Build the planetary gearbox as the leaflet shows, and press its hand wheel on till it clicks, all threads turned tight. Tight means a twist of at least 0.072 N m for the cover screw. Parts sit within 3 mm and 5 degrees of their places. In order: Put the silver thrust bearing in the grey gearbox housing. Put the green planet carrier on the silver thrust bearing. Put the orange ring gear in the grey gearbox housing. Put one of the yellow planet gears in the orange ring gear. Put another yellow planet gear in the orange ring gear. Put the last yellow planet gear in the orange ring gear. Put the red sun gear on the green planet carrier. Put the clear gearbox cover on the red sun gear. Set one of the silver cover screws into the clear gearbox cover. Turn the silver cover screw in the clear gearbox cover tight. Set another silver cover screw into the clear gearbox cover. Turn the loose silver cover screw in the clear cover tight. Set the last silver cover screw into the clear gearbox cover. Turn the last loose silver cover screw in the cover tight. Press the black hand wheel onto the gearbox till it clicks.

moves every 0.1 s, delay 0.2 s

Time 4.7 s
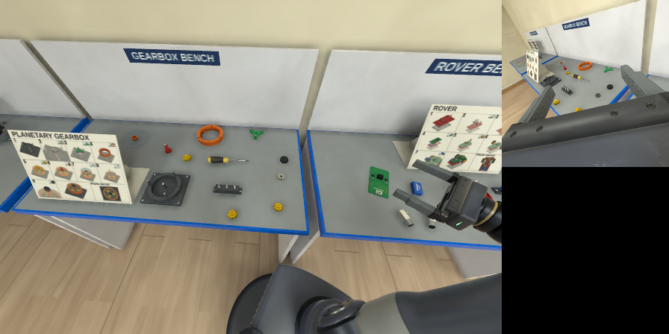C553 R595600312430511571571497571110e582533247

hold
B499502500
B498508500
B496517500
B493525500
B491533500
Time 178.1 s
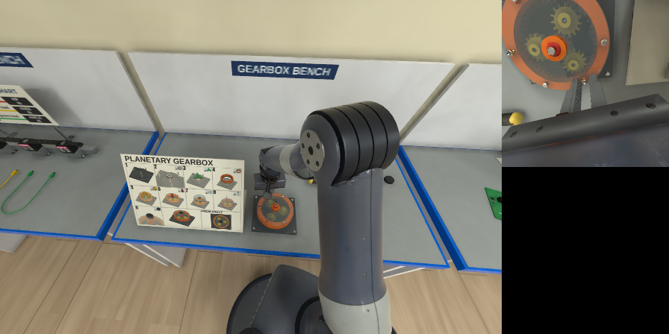C553 R519675344500600499401500489016e533548295

R500499499501477500500
R500499499500456500500
R501499499500447499500
R501499499500446499500
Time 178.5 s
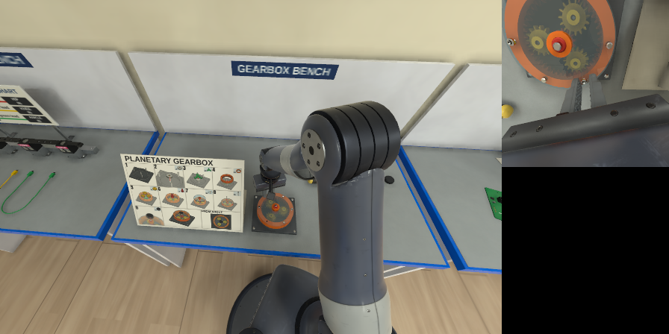C553 R519674345500600500406500467016e533548295

R500499499500446500500
R500500499500445500500
R501500499501446500500
R501499499501446500500
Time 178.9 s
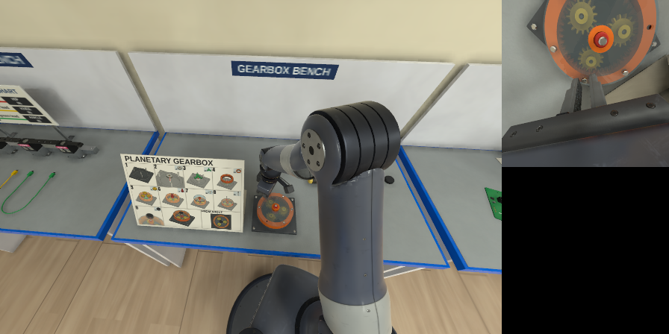C553 R519674344500600500460500408016e533548295

R501499500500445499500
R500499500500445499500
R500499499500445500500
R501499499500445500500
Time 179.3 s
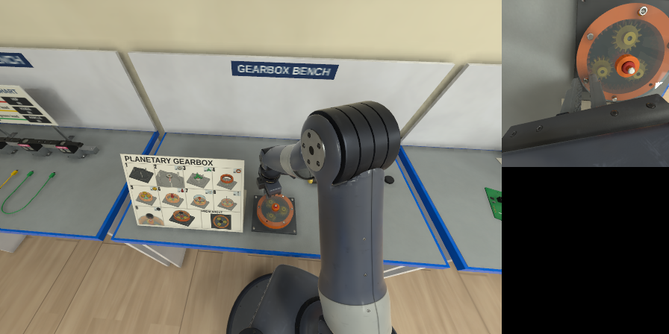C553 R519674345500600500540500408016e533548295

R501499499501446500500
R501499499501448500500
R501499499500460500500
R500500499500473499500
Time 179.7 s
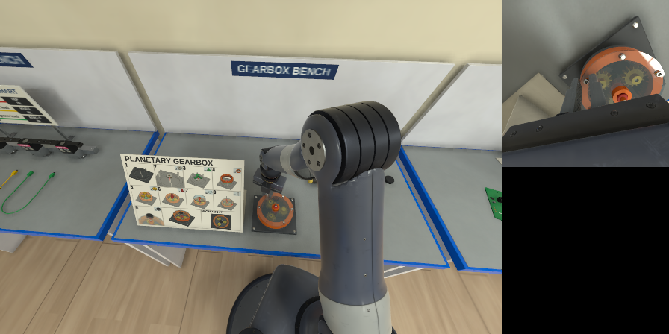C553 R519674344500600500595500468016e533548295

R500500499500486500500
hold
hold
R501499499501500500485
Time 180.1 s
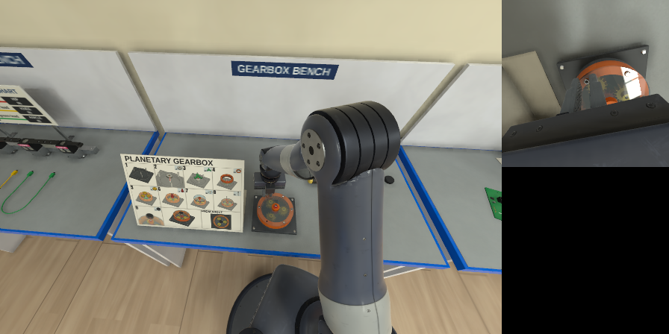C553 R519674344500600500600500502016e533548295

hold
hold
hold
hold
